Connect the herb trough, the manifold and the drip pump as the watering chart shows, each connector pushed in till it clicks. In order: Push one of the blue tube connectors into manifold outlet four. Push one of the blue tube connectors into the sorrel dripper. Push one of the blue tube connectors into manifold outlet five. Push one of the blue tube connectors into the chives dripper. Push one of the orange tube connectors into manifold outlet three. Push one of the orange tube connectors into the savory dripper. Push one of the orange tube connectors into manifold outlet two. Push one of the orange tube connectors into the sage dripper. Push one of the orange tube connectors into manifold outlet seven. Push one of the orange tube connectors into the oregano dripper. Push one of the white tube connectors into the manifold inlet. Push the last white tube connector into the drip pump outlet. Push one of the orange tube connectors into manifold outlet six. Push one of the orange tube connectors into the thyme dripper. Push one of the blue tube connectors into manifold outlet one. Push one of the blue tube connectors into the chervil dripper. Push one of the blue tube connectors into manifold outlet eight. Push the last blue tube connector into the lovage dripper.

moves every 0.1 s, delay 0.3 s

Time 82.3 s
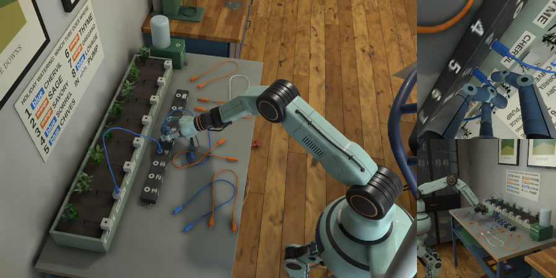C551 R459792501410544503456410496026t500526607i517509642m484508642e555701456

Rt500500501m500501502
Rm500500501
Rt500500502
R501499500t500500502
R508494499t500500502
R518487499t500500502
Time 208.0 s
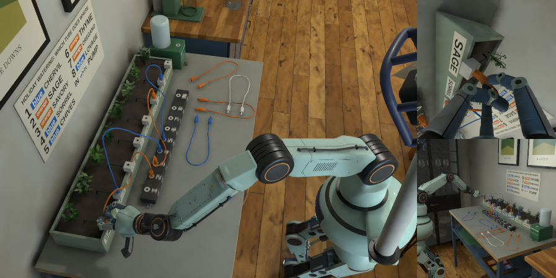C551 R422771398417543534460410516015t500527604i507505641m491505642e543699401

Rt500499500i505503500m497502498
Rt500499501i506504499m494504499
Ri506504499m494504499
Ri506504499m494504499
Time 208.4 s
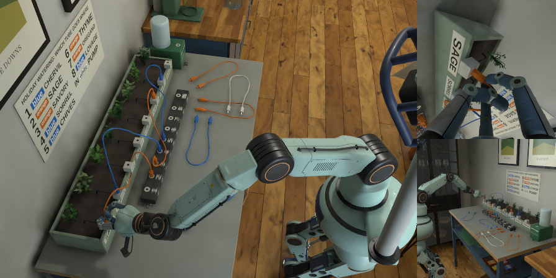C551 R422771398417543534460410516014t500527604i507503641m491503642e543699402

Rt500500501i509506502m492505501
Rt500500502i513508505m488508504
Rt500500502i514508505m486509505
Rt500500502i514508504m486509504
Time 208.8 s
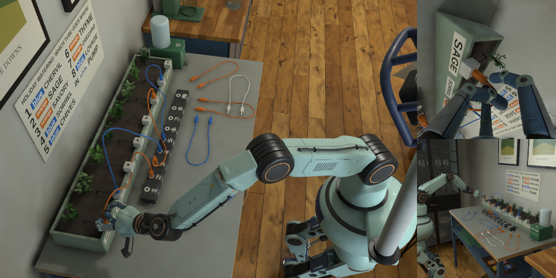C551 R422771397417543534460410516024t500526605i514508640m484508640e543699401

Rt500500502i513508502m487508502
Rt500500502i511507501m490506501
Ri507504501m494504501
hold
